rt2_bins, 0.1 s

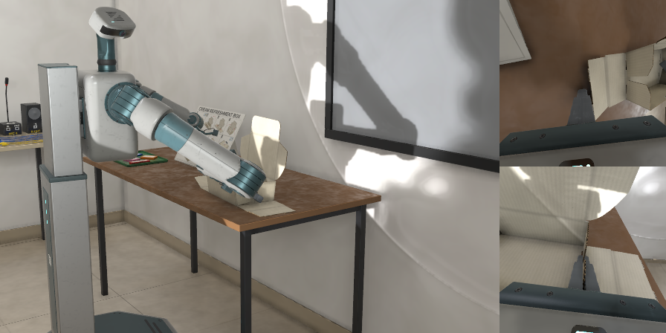R 573 -122 20, 80 5 -60, 7 -100 0, 2. L 529 291 19, 3 -47 -88, 6 -88 47, 0. Base. Camera -464 -2239 652, 42 88 -21, 90 -43 0

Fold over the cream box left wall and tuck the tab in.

0 128 128 128 128 128 128 255 129 122 132 128 128 128 255 128 128 128
